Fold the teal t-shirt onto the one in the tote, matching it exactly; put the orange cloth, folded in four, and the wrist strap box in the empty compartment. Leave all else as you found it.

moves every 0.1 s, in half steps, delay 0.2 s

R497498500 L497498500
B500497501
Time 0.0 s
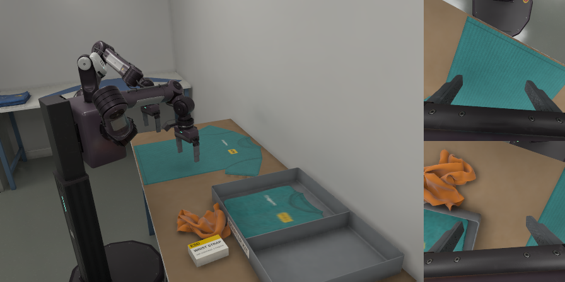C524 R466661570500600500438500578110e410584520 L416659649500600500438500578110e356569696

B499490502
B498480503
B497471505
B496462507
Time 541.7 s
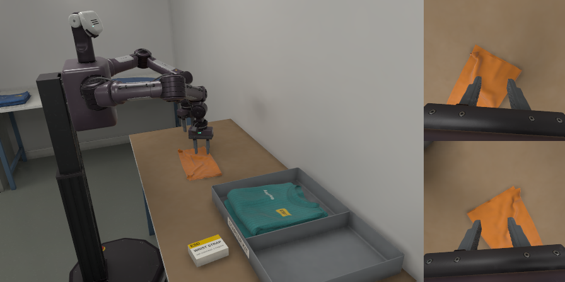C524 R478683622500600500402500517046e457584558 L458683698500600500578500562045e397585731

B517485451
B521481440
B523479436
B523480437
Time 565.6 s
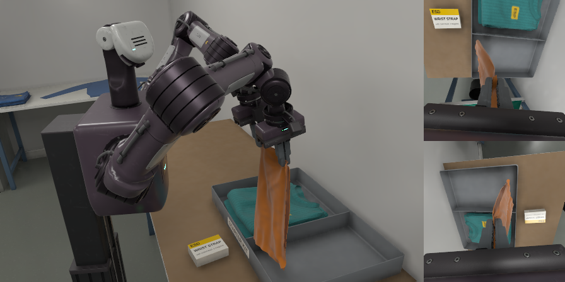C524 R539608447516597516407521469003e484539372 L529608476523597497592479532009e478532545

R500512490 L500512490
R500516487 L500516487500502500500
R499520486 L502520486
R499524486 L502524486
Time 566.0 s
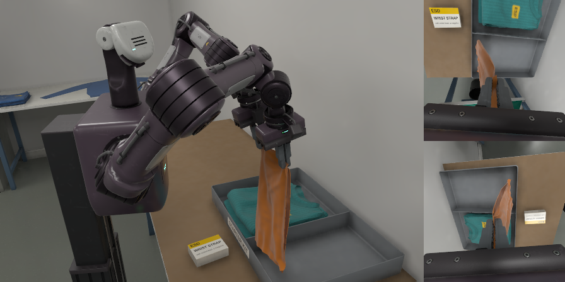C524 R539610445516597516407521469003e484540371 L529610475523597497592479532009e479533544

R500526487500502500500 L500526487
R500526490 L500526490500502500500
R499526493 L501528494
R500526497 L500528497
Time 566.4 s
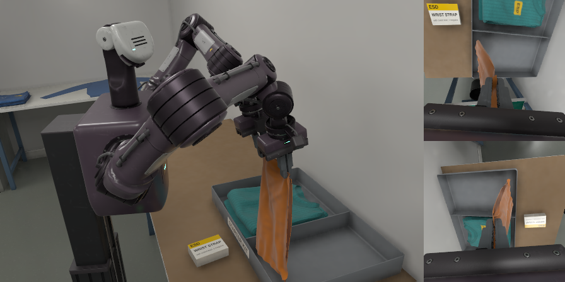C524 R540615442517597516407521469003e485542368 L530615471523597497593479531009e483534542

R499528498 L499528498
R500528500 L500528500
R500526500e508504504 L500526500e509506495
R500522500 L501522502
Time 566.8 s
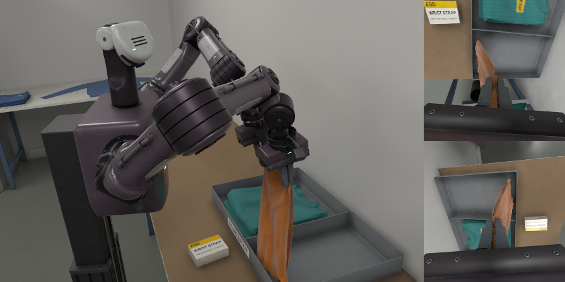C524 R540622440516597516407521470003e487545367 L531621470523597497593479530009e486537540

R498514501 L498514501
R498510501 L497510502
hold
R497500502 L498502501
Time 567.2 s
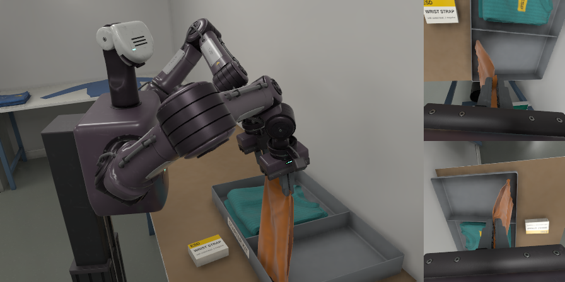C524 R541627440516597516407521470003e488546367 L531627470523597497593479530009e488538539

L498500501
hold
hold
L497498502
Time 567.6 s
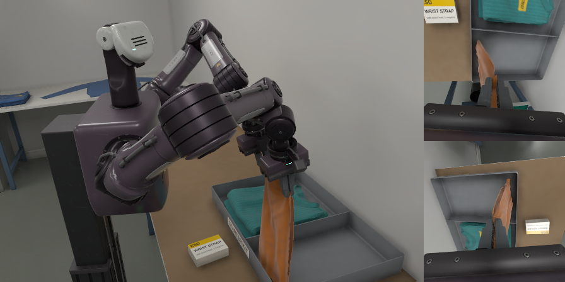C524 R541627440517597516407521470003e488547367 L531628470523597497593479530009e489538539

hold
R497498502 L495498504
hold
hold
hold
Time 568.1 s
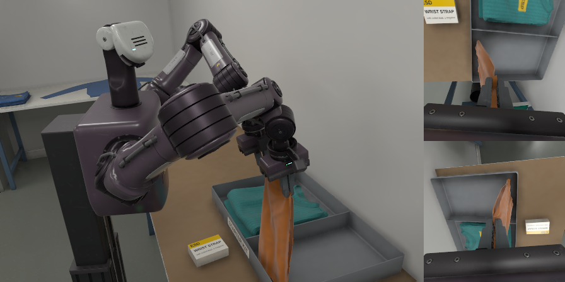C524 R541627440517597516407521470003e488546367 L531627470523597497593479530009e488538540

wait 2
R504502505 L504500505
R508504507 L511504507500502500500
R515508509 L516508511
R521510511 L521512511
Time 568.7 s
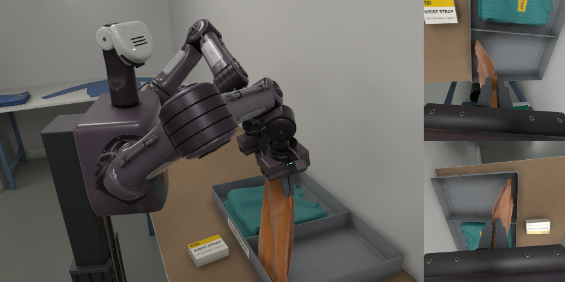C524 R541628441517597516407521470003e489547367 L532628470523597497593479530009e488538540

R528514513500502500500 L527514512
R531516514 L530516512
R533516513500500497500 L533516513500500497500
R533516513 L534516514
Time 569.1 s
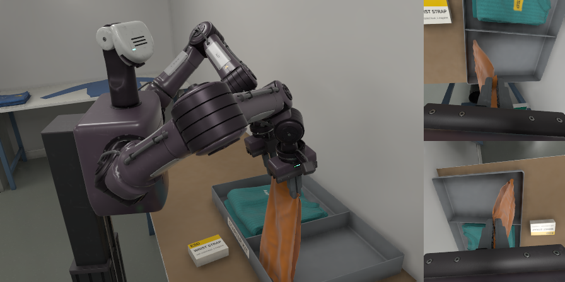C524 R547631443516597516407520470003e492547371 L538631473523597497593479530009e490540540

R533516513500500497500 L531516514500500497500
R533518513 L531518514e511510494
R531520514500500497500 L531520511500500497500e511510491
R530522512 L531522511e514514492
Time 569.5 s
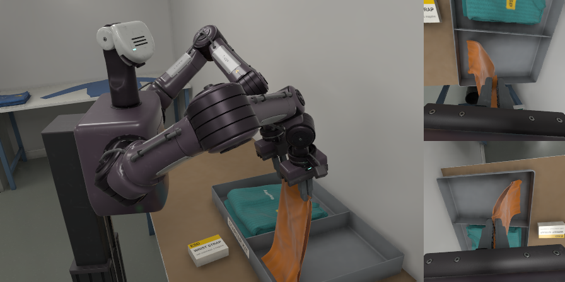C524 R555635446518597516407522470003e497549375 L546635475524597497593478530009e493543540

R529524511500500497500 L530524512
R527526509e520510522 L529526511500500497500
R527526509502500499500e520512522 L526528510
R526526510 L525528509
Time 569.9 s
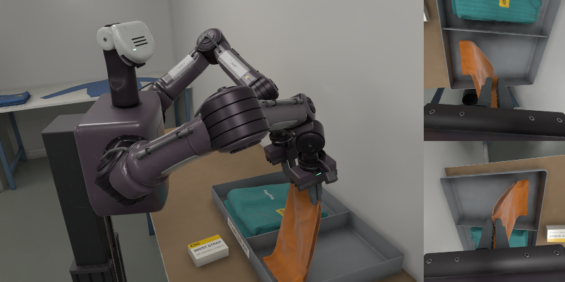C524 R562640448519597517407523470003e502552380 L553640478525597497593477530009e495546538

R525528509500500497500 L526528510500500497500
R525528509 L526528510
R523528510502500496500 L523528510500500497500
R523530510e523538510 L522530508
